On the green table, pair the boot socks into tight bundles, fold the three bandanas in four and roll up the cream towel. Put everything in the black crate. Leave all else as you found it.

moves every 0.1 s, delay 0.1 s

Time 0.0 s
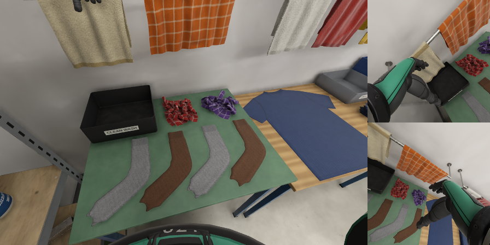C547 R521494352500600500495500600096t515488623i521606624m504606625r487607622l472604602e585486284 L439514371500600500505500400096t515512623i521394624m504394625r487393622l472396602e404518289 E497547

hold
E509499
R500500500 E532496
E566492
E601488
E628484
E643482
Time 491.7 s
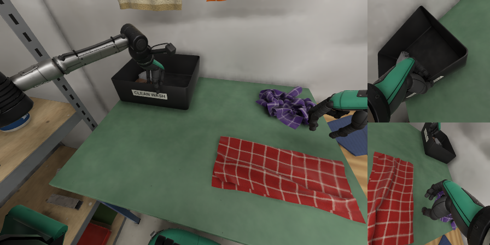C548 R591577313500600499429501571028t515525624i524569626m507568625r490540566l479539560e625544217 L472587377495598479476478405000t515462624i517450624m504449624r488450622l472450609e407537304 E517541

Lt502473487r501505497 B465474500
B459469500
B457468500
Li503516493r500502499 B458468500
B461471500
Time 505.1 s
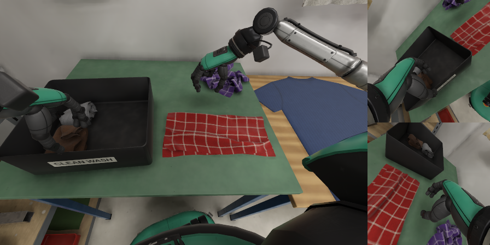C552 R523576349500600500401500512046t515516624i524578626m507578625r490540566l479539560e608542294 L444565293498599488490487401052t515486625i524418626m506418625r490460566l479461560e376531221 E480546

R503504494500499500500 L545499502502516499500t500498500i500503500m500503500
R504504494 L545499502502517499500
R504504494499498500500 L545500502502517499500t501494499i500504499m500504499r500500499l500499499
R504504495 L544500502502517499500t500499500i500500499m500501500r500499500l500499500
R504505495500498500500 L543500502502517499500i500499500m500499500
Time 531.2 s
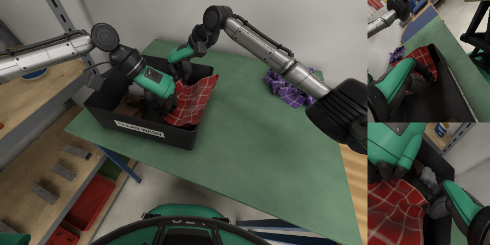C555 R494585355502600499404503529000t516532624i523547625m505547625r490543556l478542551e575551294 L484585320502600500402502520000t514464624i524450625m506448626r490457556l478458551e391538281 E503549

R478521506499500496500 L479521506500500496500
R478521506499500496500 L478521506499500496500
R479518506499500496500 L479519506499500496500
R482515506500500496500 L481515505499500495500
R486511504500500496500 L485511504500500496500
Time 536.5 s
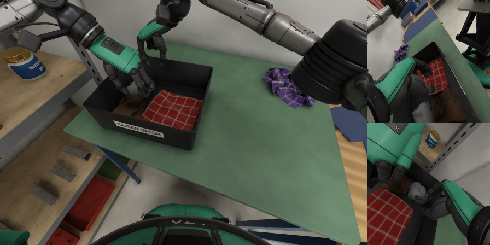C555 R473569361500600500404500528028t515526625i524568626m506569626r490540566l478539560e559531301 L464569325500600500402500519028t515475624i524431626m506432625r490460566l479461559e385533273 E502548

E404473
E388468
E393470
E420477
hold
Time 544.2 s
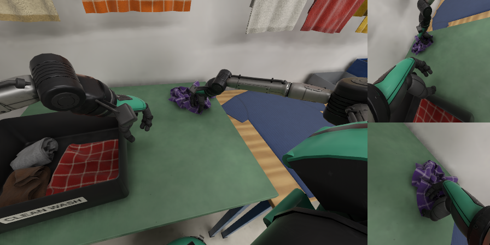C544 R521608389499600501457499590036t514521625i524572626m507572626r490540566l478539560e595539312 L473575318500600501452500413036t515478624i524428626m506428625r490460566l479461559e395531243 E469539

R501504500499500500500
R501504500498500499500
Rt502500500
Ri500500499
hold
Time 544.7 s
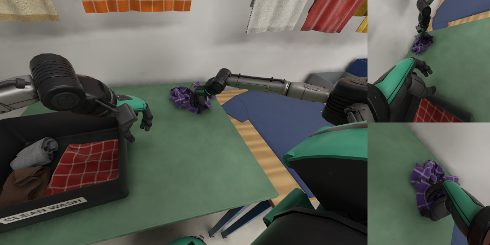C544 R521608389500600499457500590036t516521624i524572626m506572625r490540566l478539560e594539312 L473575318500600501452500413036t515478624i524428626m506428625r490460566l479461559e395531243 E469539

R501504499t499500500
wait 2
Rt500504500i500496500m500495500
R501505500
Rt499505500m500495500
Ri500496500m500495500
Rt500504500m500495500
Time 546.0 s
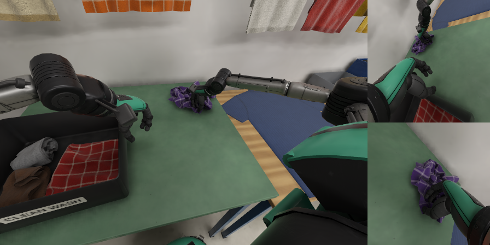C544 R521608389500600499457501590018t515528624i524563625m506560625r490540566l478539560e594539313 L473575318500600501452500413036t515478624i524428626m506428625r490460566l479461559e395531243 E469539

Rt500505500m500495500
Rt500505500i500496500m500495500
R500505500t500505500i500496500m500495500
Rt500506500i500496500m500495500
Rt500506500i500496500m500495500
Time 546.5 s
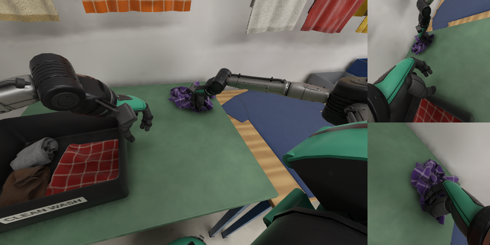C544 R521608389500600499457501590006t515534625i524557625m507552625r490540566l478539560e594539313 L473575318500600501452500413036t515478624i524428626m506428625r490460566l479461559e395531243 E469539

R501505500t501506500i500496501m500495500
Rt501502499i500495500
R501505500i499494499m500498499
Rt501506499i499496499m499497499
Rt501512498i499497499m499496498r500500499l500500499
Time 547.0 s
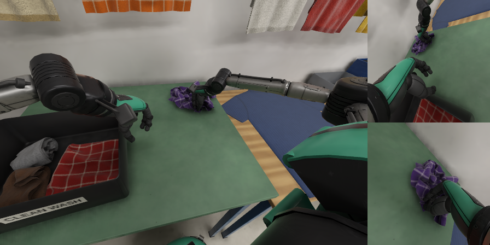C544 R521607389500600500457501590000t515535625i524552626m507548626r490540566l478539560e594539313 L473575318500600501452500413036t515478624i524428626m506428625r490460566l479461559e395531243 E469539

Rt501515496i499496498m499494497r500500497l501500497
hold
Ri498495498r500500497l501501497
R501504500t501514496r500500497l501500498
Rl500500498
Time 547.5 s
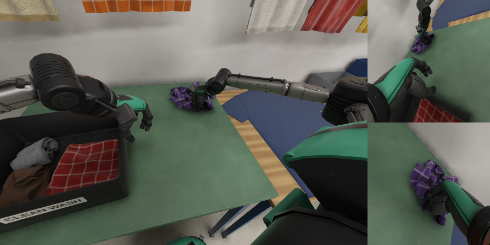C544 R521607389500600499457501590000t514536625i524552626m507549626r490540562l479540556e594539313 L473575318500600501452500413036t515478624i524428626m506428625r490460566l479461559e395531243 E469539

R501505500r500500497l500500498
Rl500500498
Rr500501497l500501498
Rl500501498
Rr500501498l500501498
hold
R501504500r499501499l500501499
hold
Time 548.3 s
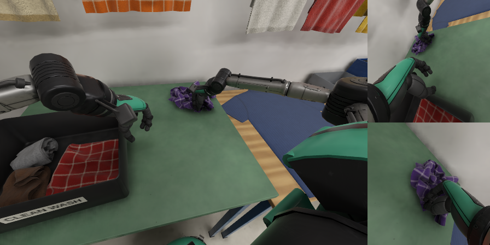C544 R521607389500600499457501590000t514537626i523552626m507549626r490541557l478541551e594539313 L473575318500600501452500413036t515478624i524428626m506428625r490460566l479461559e395531243 E469539

R501505500r499501499
Rr500502499
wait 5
R501501498
R501497497
R502490495
R502484494
R502482493
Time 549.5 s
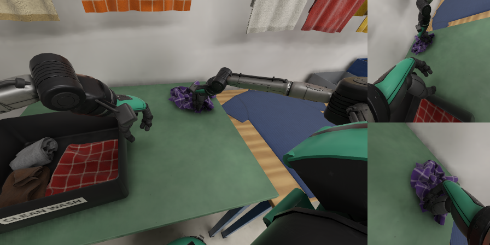C544 R521606387500600499457501590000t514537626i523552626m507550627r490543556l478542551e595538311 L473575318500600500452500413036t515478624i524428626m506428625r490460566l479461559e395531242 E469539

R501484494
R501488496
R500492497
R500496498
R500498499
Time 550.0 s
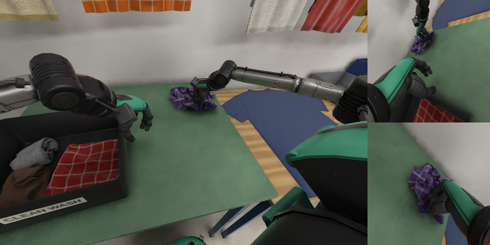C544 R522599385500600499457501590000t515537626i523552626m507550627r490543556l478542551e598537309 L473575318500600500452500413036t515478624i524428626m506428625r490460566l479461559e395531243 E469539

hold
hold
hold
hold
hold
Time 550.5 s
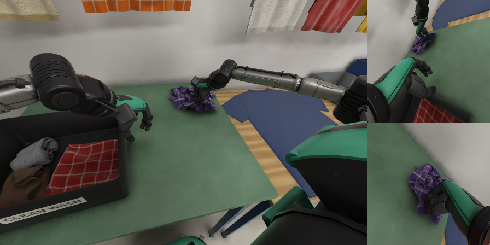C544 R522599385500600499457501590000t515538625i523552626m507550627r490543556l478542551e598536309 L473575318500600500452500413036t515478624i524428626m506428625r490460566l479461559e395531243 E469539

hold
hold
hold
hold
hold
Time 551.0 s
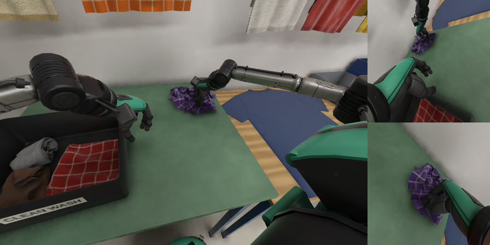C544 R522599385500600499457501590000t516539625i523549625m507550627r490543556l478542551e598537309 L473575318500600500452500413036t515478624i524428626m506428625r490460566l479461559e395531243 E469539

hold
hold
hold
hold
hold
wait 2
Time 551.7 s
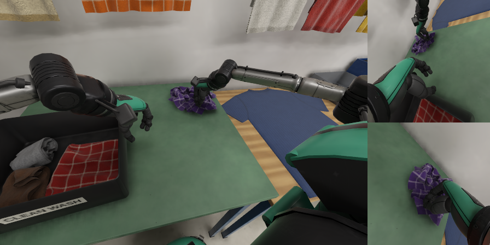C544 R522599385500600499457501590000t517540625i523549625m507550627r490543556l478542551e598537309 L473575318500600500452500413036t515478624i524428626m506428625r490460566l479461559e395531243 E469539

hold
hold
hold
Ri500497499
hold
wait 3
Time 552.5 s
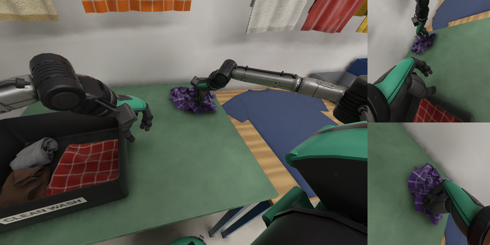C544 R522599385500600499457501590000t517540625i524549625m507549626r490543556l478542551e598537309 L473575318500600500452500413036t515478624i524428626m506428625r490460566l479461559e395531243 E469539

hold
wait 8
R498495496
R495489491
R493482485
R492479480500499500500
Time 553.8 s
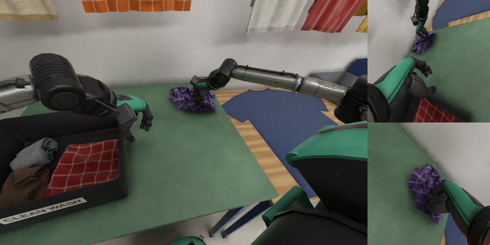C544 R521597383500600499457501590000t517540625i524550625m507549626r490543556l478542551e598536309 L473575318500600500452500413036t515478624i524428626m506428625r490460566l479461559e395531243 E469539

R491476476
R492475474500498501500
R494474472500498501500
R496476471500498500500
R497477470500497500500
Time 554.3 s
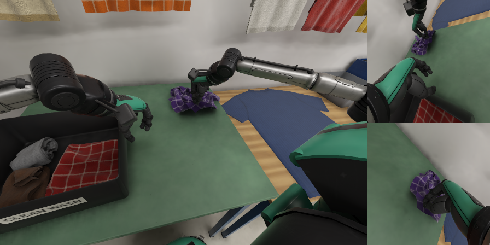C544 R518585372500600500455500589000t517540625i524550625m507549626r490543556l478542551e602534305 L473575318500600500452500413036t515478624i524428626m506428625r490460566l479461559e395531243 E469539

R499479469499497500500
R502479468499497500500
R504481467499496500500
R506482467500495500500
R507483467500495500500
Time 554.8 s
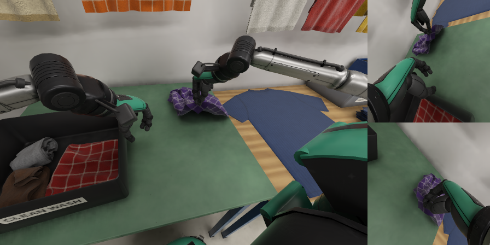C544 R518574356500600500451499587000t517540625i524550625m507549626r490543556l478542551e608531298 L473575318500600500452500413036t515478624i524428626m506428625r490460566l479461559e395531243 E469539

R510483467499494500500e514499476
R512485466499494500500 Le500497500
R514488467499493500500
R513491472499493500500
R508496484
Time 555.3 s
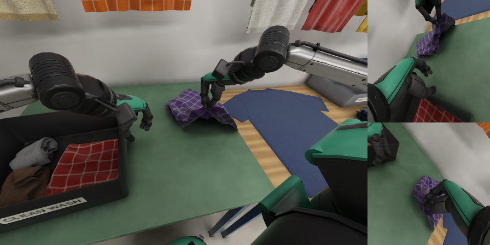C544 R523566339500600501442499582000t517540625i524550625m507549626r490543556l478542551e616529284 L473575318500600500451500413036t515478624i524428626m506428625r490460566l479461559e395530242 E469539

R503498495
hold
hold
hold
hold
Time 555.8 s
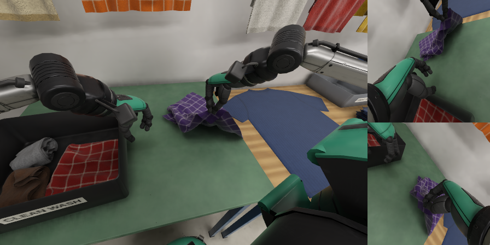C544 R525565335500600500439500579000t517540625i524550625m507549626r490543556l478542551e617529279 L473575318500600500452500413036t515478624i524428626m506428625r490460566l479461559e395530242 E469539

hold
hold
hold
R498500501 L498500500500499500500 B500500499
R496500501500499500500 L496500500 B499500497
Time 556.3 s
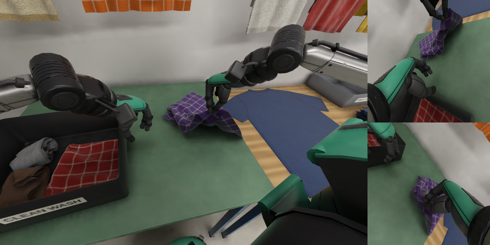C544 R525565335500600500439500579000t517540625i524550625m507549626r490543556l478542551e617529280 L473575318500600500452500413036t515478624i524428626m506428625r490460566l479461559e395530243 E469539

R493500502500498500500 L494500500500499500500 B498500494
R491499503500498500500 L492499500500498500500 B497500491
R489499504500498500500 L490499499500497500500 B496500488
R486499505500497500500 L488499500500497500500 B495499486
R483500506501497500500 L486500499500497500500 B495499484
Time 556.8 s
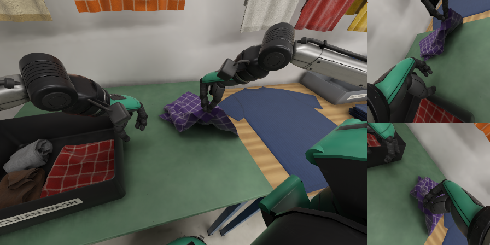C544 R521565337500600499437500577000t517540625i524550625m507549626r490543556l478542551e615529285 L469575318500600500455500411036t515478624i524428626m506428625r490460566l479461559e393530240 E469539

R481500507501496500500 L484500500500496500500 B494499482
R479500507500496500500 L482500499500496500500 B494500479
R477499506500496500500 L480499498500496500500 B493500478
R476499506500496500500 L479499498500496500500 B493500477
R475500506500495500500 L478500498500495500500 B492499476
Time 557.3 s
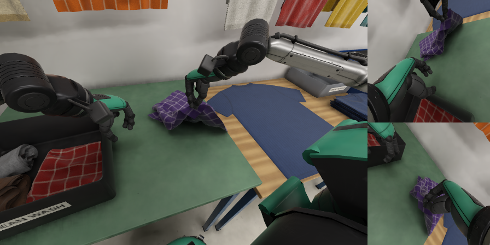C544 R510565340500600499432500573000t517540625i524550625m507549626r490543556l478542551e608530297 L461575318500600501461501408036t515478624i524428626m506428625r490460566l479461559e390531235 E469539

R475499506501495500500 L479500498500495500500 B492499475
R474499506501495501500 L479500498499495500500 B492499475
R474499505500495501500 L478500497499495500500 B492500475
R474500505500495500500 L478500496500495501500e494496487 B492500475
R474500504500495500500e481500518 L478500496500495501500 B492500476
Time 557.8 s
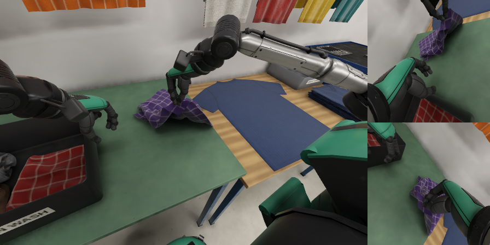C544 R497565343500600499425500567000t517540625i524550625m507549626r490543556l478542551e598531309 L449575316500600500469500405036t515478624i524428626m506428625r490460566l479461559e386531228 E469539

R475499503501495500500 L480499496500495500500 B492499477
R477499504501496500500 L482499496500496500500 B493499478
R479500503500496500500 L484500496500496500500 B493499479
R481500502500496501500 L484499496500496500500 B494500481
R482500501500497501500 L485500496500497500500 B495500484
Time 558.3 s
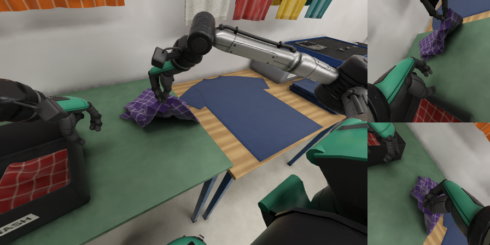C544 R485565345500600499420501560000t517540625i524550625m507549626r490543556l478542551e588532317 L440575314500600500477500403036t515478624i524428626m506428625r490460566l479461559e384530222 E469539

R485499501500497500500 L487499496500497500500 B496500486
R487499501500498500500 L490500498 B496500488
R491500501 L493500499500498500500 B497500490
R494500500501499500500 L495500498 B498500494
R496500501500499500500 B499500496
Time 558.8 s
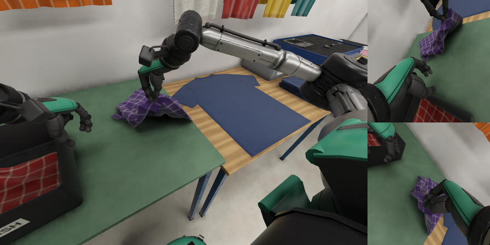C544 R479565345500600500418500558000t517540625i524550625m507549626r490543556l478542551e583532321 L435575313500600500481500402036t515478624i524428626m506428625r490460566l479461559e383531218 E469539

R498499500
hold
hold
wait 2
E510503
E534507
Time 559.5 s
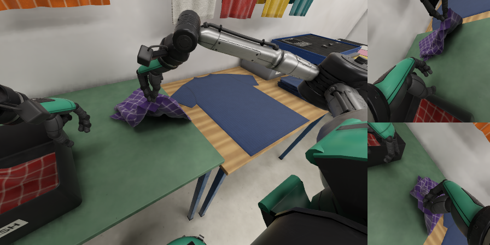C544 R478565345500600499418500557000t517540625i524550625m507549626r490543556l478542551e582532321 L434575313500600500481500402036t515478624i524428626m506428625r490460566l479461559e383531217 E469539

E562513
E578516
E571514
hold
hold
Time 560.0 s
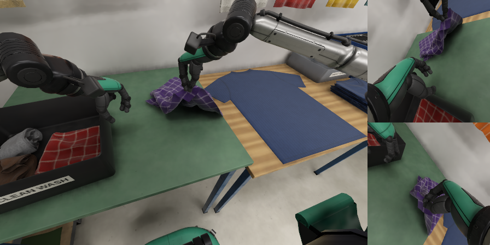C548 R510564348500600500436500577000t517540625i524550625m507549626r490543556l478542551e604531297 L459574328500600500456500410036t515478624i524428626m506428625r490460566l479461559e384530250 E484542

hold
hold
hold
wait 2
R501496496500499500500
R502491491500498500500
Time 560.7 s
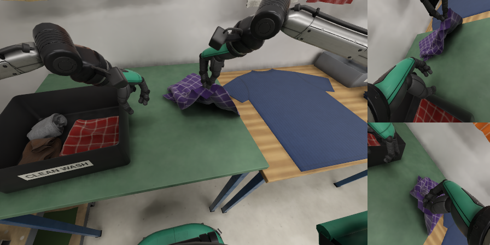C549 R519564347500600500442500581000t517540625i524550625m507549626r490543556l478542551e609531288 L467573331500600500449500414036t515478624i524428626m506428625r490460566l479461559e386529259 E488543

R505485486500496500500
R507482482500495500500
R509481479500494500500
R511480477500494500500
R513480477500493499500
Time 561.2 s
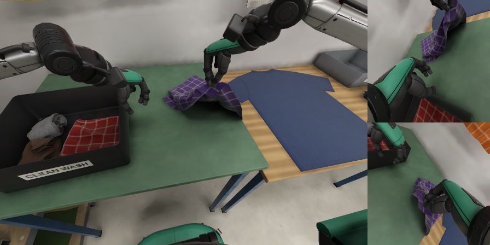C549 R522557340500600500436500577000t517540625i524550625m507549626r490543556l478542551e612529284 L467574331500600500449500414036t515478624i524428626m506428625r490460566l479461559e386529259 E488543

R514480477500493499500
R515482477499493500500
R517483478499494500500
R518486480499495500500
R516488483500495500500
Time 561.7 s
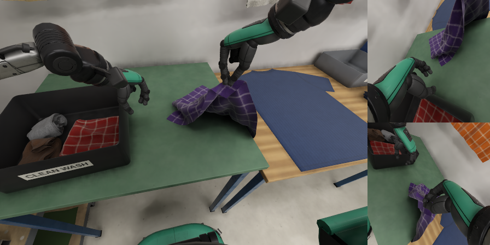C549 R529547328500600500428500569000t517540625i524550625m507549626r490543556l478542551e619527275 L467574331500600500449500414036t515478624i524428626m506428625r490460566l479461559e386529259 E488543

R513492487
R509494491499497500500
R505497495
hold
hold
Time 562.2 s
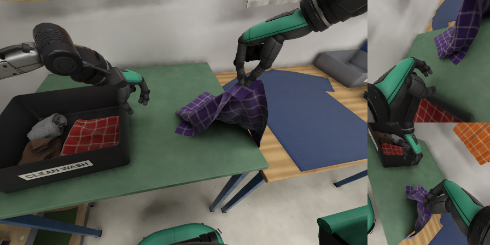C549 R535543322500600500424500565000t517540625i524550625m507549626r490543556l478542551e622526267 L467573331500600500449500414036t515478624i524428626m506428625r490460566l479461559e386529259 E488543

hold
hold
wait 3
R501500500 L505502501500503500500t500499500i500501500m500501500
R501501501 L510504501500506500500
R502502501 L517508502500510500500
